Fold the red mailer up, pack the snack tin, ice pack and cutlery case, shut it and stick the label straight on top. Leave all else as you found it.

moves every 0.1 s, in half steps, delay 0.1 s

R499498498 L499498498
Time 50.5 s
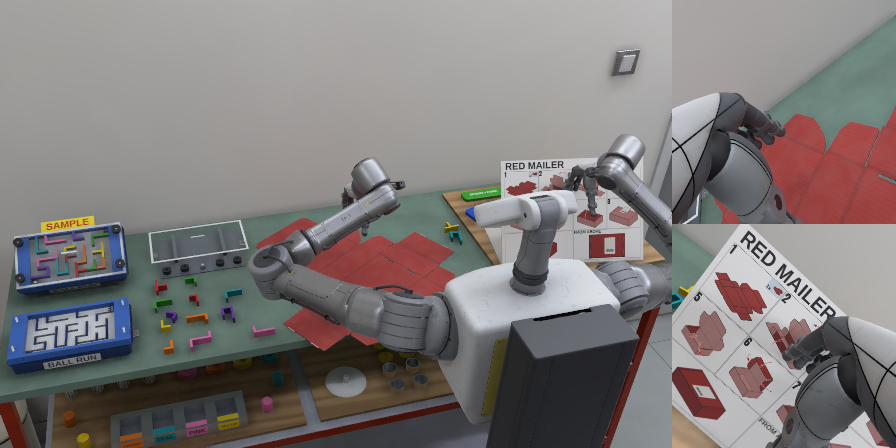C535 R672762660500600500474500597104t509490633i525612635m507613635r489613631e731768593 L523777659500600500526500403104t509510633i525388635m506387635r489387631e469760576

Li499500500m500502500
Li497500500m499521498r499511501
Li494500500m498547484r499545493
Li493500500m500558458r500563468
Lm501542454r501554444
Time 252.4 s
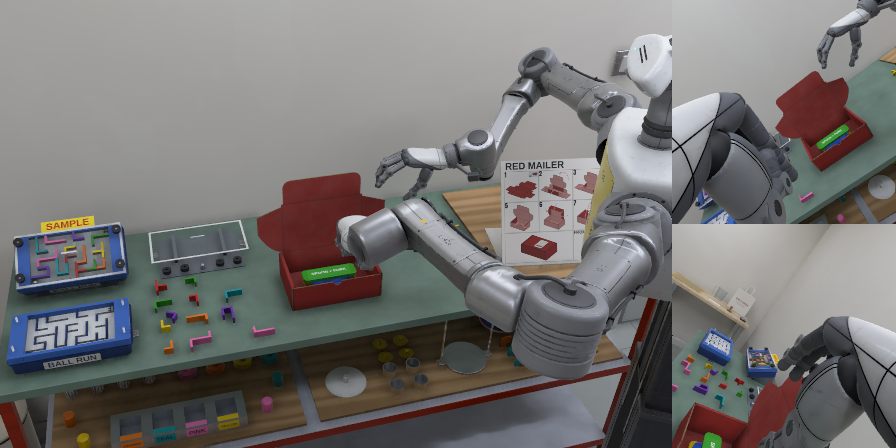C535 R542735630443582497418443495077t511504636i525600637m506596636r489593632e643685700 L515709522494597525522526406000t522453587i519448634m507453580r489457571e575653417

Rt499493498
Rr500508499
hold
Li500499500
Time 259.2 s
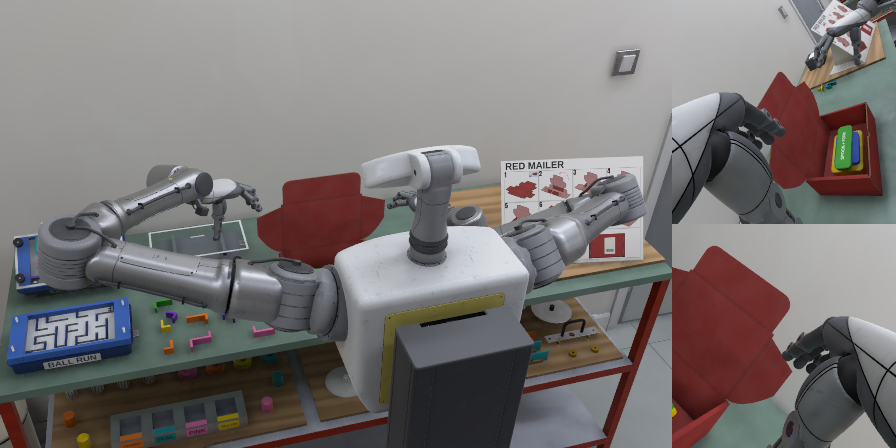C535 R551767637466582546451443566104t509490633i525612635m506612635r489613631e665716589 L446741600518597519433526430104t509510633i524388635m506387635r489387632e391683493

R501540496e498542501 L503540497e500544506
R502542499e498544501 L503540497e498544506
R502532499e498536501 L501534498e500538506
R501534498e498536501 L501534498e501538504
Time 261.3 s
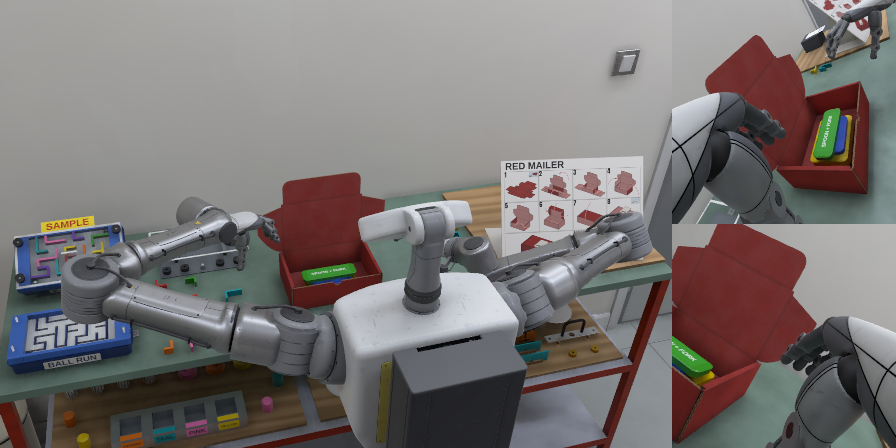C535 R556786630456583534457448574093t510497634i525605636m506608635r489608631e673736581 L460767608519597513439522424101t509507634i524391636m506388635r489390632e392712506

R515470505474498523500t502510500i500490500m500489500r500489500 L595510552489484495500t500501499m500502500
R509474526472498523500t502510500i500490500m500489500r500489500 L595510552489482495500t500499500m500502500
R504476543472498523500t502511500i500490499m500489500r500489500 L593510553493480496500
R498478556474498523500t502510500i500490499m500489500r500489500 L585514549503476497500
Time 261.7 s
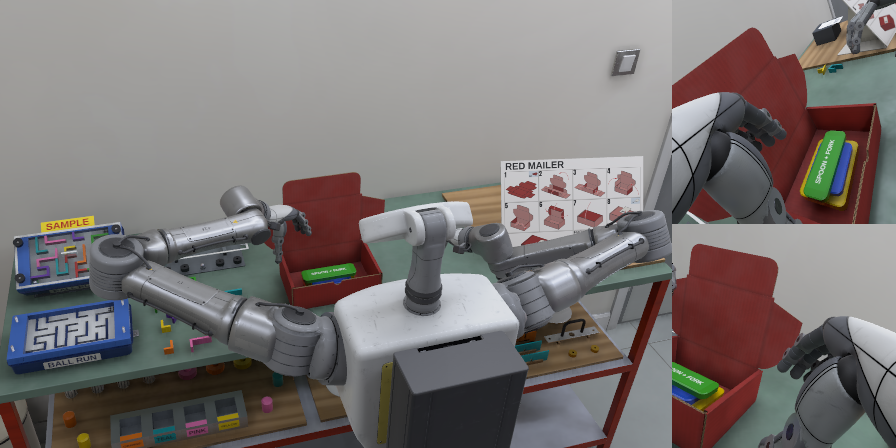C535 R559779630442580516465457583067t512509634i525591636m506594635r489595631e678730574 L481770619522597505450516415099t509507634i524392635m506391635r489390631e398718529

R493482565474498523500t501503500i500496500m500495500r500495500 L573516541513470498500
R490484574475500522500t500502500i500497500m500495500r500495500 L554516529519468499500
R486484579475500522500t500498500i500500501m501500500 L536516519523468501500
R484482581474500524500t500504500i499497500m500498500 L524514511526470504500
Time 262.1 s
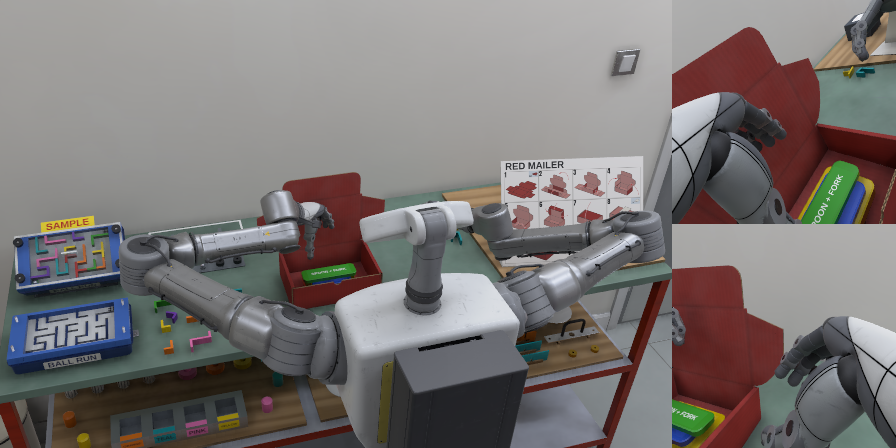C535 R558775644428570499470470590051t513517634i525583635m506584635r489585631e676733578 L496773629521597515468521408099t509506634i524392635m506391635r489390631e406731544

R484484581474500524500t500501500i500499500 L519514508528472504500
R486486579475500522500i500498500m500499500 L515514507528472504500
R486486581475500522500t500507499i500496499m500498499e449522551 L509514505528472504500
R484486581475500522500t500501500i500501500m500499500e445524550 L507514504527472506500
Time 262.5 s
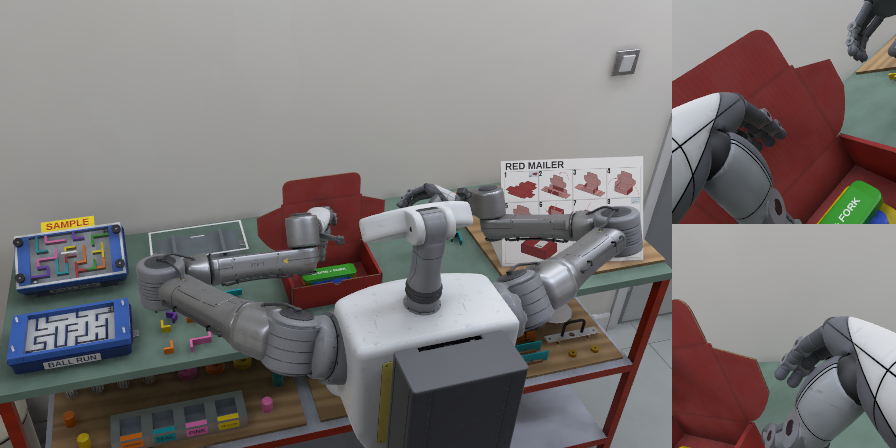C535 R554771662417554485472484595047t513518634i525581635m506583635r489583631e668735588 L500776633512592537488539409099t509506634i524392635m506391635r489390631e412747550

R481490578475500522500i500501500e438518552 L507516504527472506500
R462488564477500520500 L505516504527474506500
R441490545482502518500t500499500 L505518504527474506500
R419492513489502509500 L505520506527472506500e547552523
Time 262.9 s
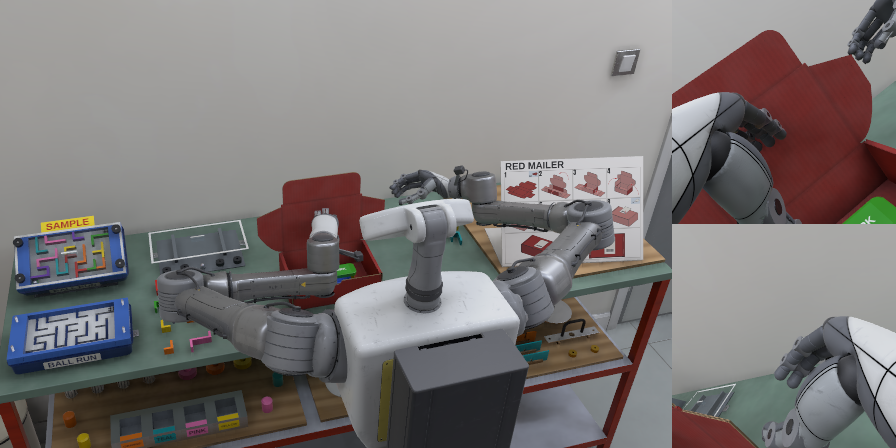C535 R549768679410536475472498596045t514520634i525581635m506582635r489583631e655739599 L501779635499583556504556417099t509506634i524392635m506391635r489390631e420761554

R412496486 L504524507525474506500e549544523
R443498481 L502534513522478504500e545544516
R480496490 L501546519518482503500e539542508
L498546520511490503500
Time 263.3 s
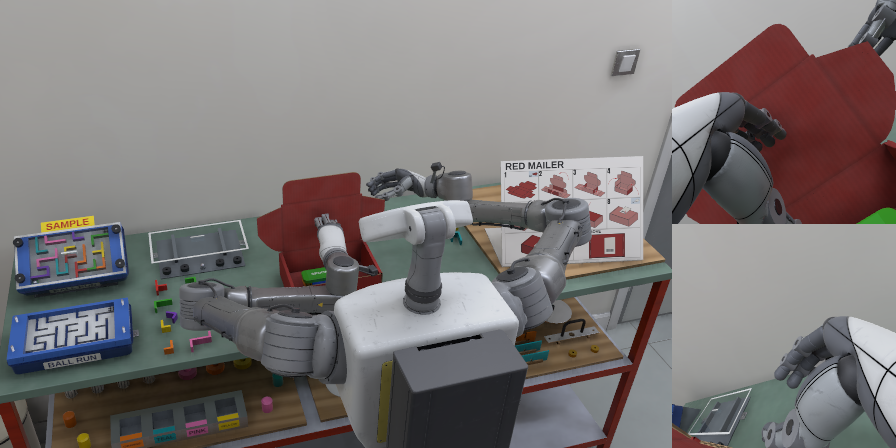C535 R533767679409531473473502596045t514520634i525581635m506582635r489583631e646742604 L502785638484571569516571431099t509506634i524392635m506391635r489390631e430771558

L495536515
L494520506
Lt499507499
Lt498511498
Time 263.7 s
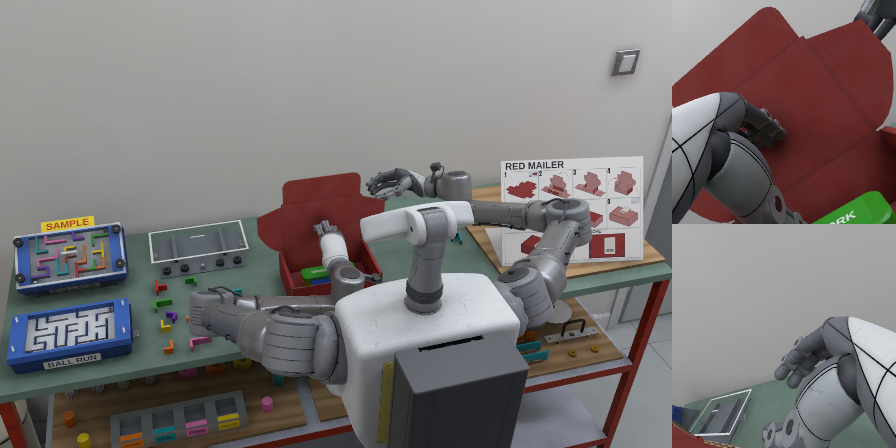C535 R533767679409531474473502596045t514520634i525581635m506582635r489583631e646742604 L501791641480567572518574436090t511498635i524392635m506391635r489390631e433776558

R498500499 Lt498514497
Lt498516496
Lt497518495
R496498499 Lt497520495
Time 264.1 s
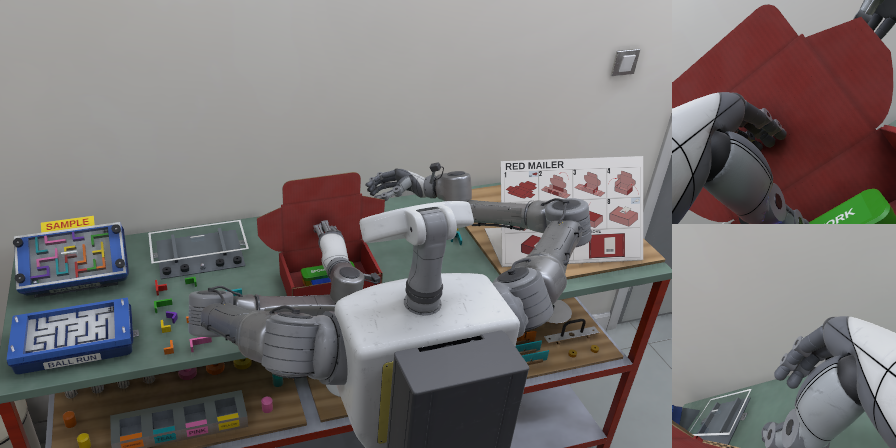C535 R533767679409531474473502596045t514520634i525581635m506582635r489583631e646742605 L501791642480567571518574435089t511497635i524392635m506391635r489390631e433775558

R494498498 Lt497521494
Lt497522494i501499500
Lt497524493
hold
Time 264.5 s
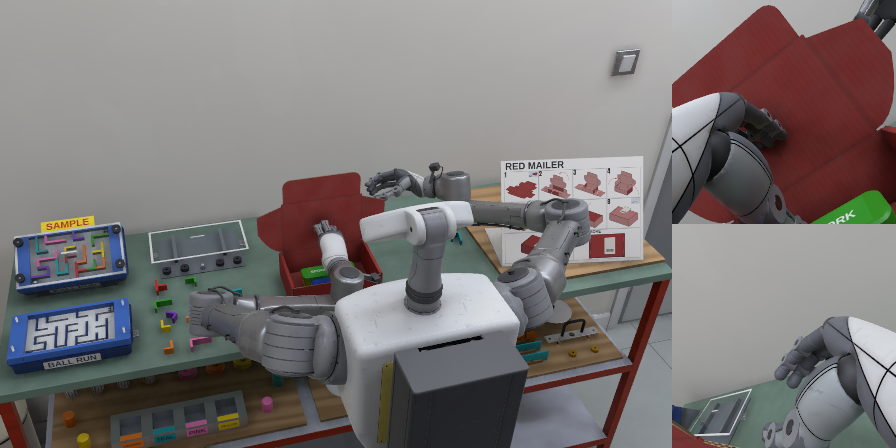C535 R533767679409531474473502596045t514520634i525581635m506582635r489583631e645742605 L501791642480567572518574436091t510499634i525392636m506391635r489390631e433775558

Lt497524493
R502500486 Lt497524493
R509500465498500499500 Lt497524493
R509498450 Li500498500
R502496446 Lt497524492
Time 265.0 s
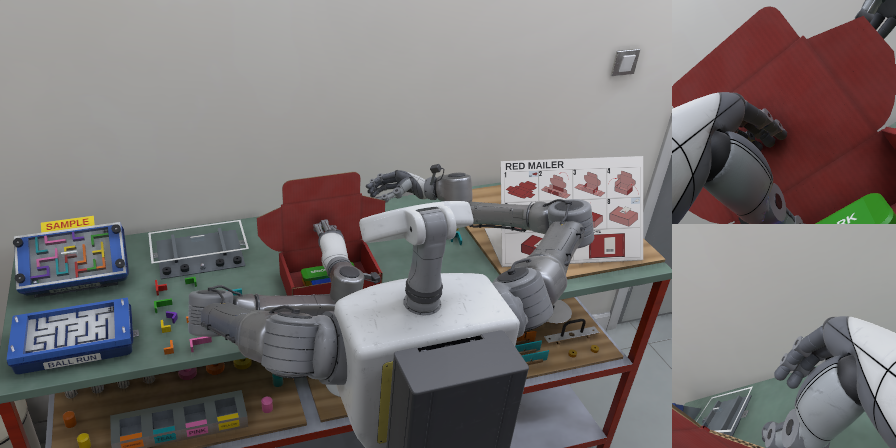C535 R534767676409531474473503596045t514520634i525581635m506582635r489583631e648742603 L501791642480567572518574436093t510501635i525392636m506391635r489390631e433775558

R488496448 Lt497526491i500497499
R475498451
R463498457t499496501 Li500496498
R452498465t499495501 Lt497524491i500495498
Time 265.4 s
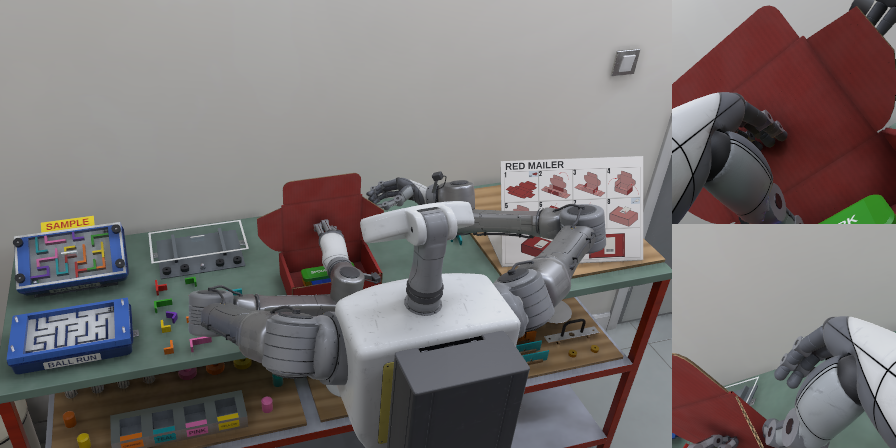C535 R533767665409531474473503596042t514523634i525581635m506582635r489583631e653743600 L501790642480567572518575436093t510502635i525393636m506391635r489390631e433775558

R453500475t500498500r500497500 Lt497523492
R460500486t500504500i500497500m500499500 Lt497521493
R469500493t501513498i499493499m500496499r500495500 Lt497520494i500496499
R473500494t502523495i499487498m500493499 Lt498518494
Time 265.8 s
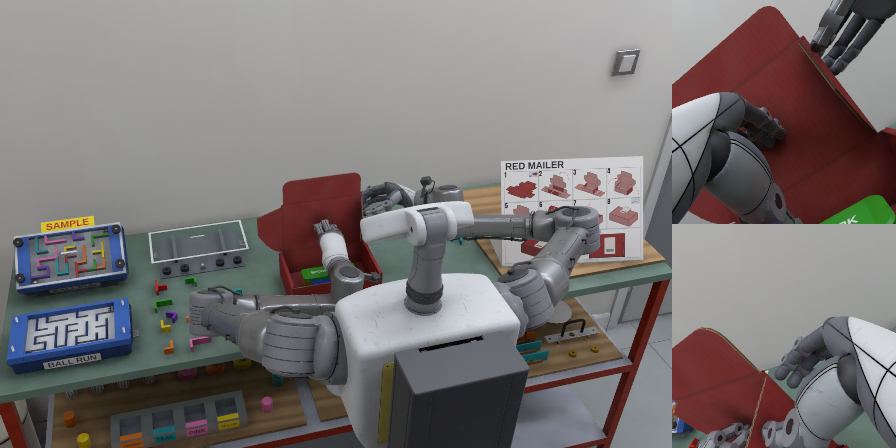C535 R524767660409531474473503596043t514522634i525581635m506582635r489581631e650745601 L501791642480567572518574435095t510502634i525391635m506391635r489390631e433775558

R478500497t502521495i499488498m500493499r500495500 Lt498517494i500500501
R481500501t500515496m500495499r500496500 Lt498516495i500503501
R484500499t500511497i500490498m500494499r499496500 Lt498515496
R485498500t499511497i500489497m500494499r499494500 Lt498515496
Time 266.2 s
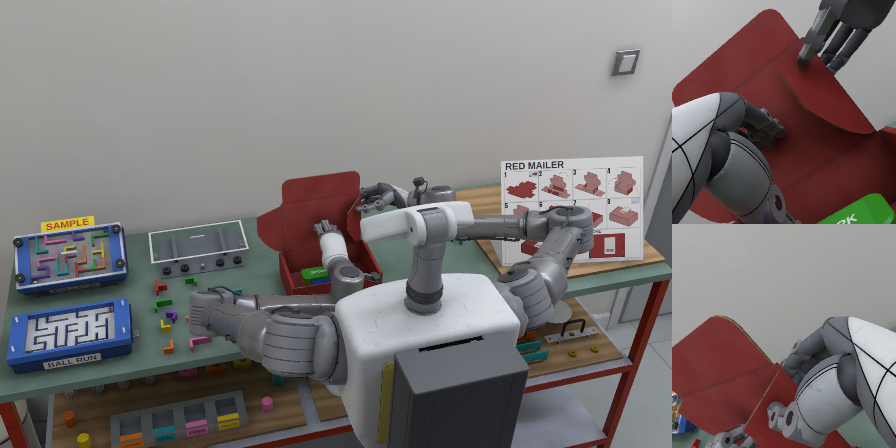C535 R520767659409531474473503596017t517539631i524571634m506574634r489575631e647746603 L501791642480567571518574435096t510502633i525389635m506391635r489390631e433775558

R487498500t499511497i499489497m500495499
R487498500t499512496i499491498m500496500r500495500
R489498501t499513495i499492498m500496499r500496500
R489498503t499513495i500492498m500496499r500496500
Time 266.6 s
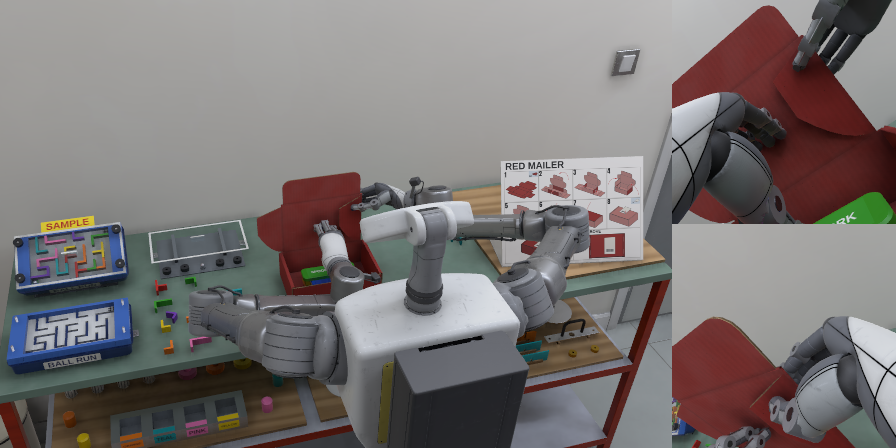C535 R518767660409531474473503596005t518544630i524563632m506568633r488569631e645746604 L501791642480567571518574435094t510501633i525391635m506391635r489390631e433775558

Rt499514494i499491497m500496499r500497500
R492498500t499515494i499490497m500496500r500498500
Rt499516493i499488496r500498500
Rt499517493i499488496m500496499r500498500
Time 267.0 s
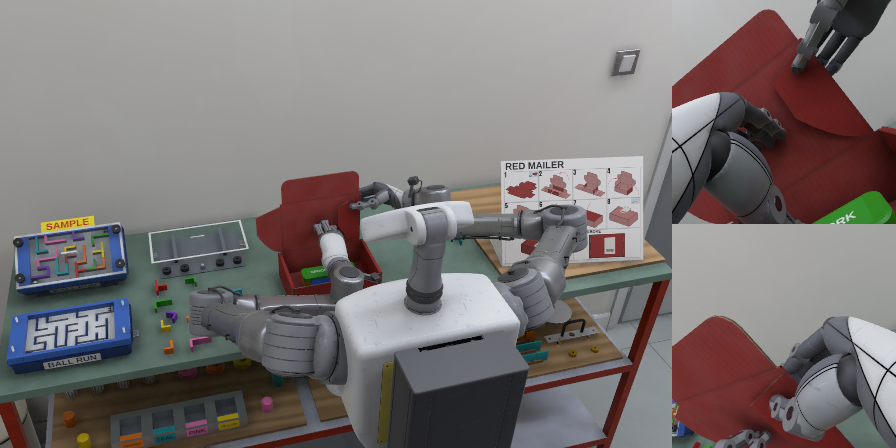C535 R517767661409531474473503596002t518545631i524563633m507564633r488565631e645746605 L501791642480567571518574435093t510500633i525391635m506391635r489390631e433775558

Rt498517493i498487496m500495499r500498500
Rt498518493r500498500
Rt498518492m499494498r500495498
Rt498520492i499486495
Rt498520491m500493497
Rt498520491
Rt498521491r501497499
R499498498t497521491i498487495
Rt497520491m499494497
R496498499t497521491i498486495m499493497
